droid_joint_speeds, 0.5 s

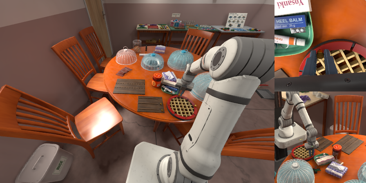R joints 3 24 107 0 50 9, 559 -27 52, -1 0 -100, -22 -98 0, 15. Torso joints 325. Camera 0 171 597, 66 18 -73, 26 -96 0

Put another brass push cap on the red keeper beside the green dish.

[0.00, 0.02, 0.01, 0.00, -0.03, 0.00, 1.00, 0.000]
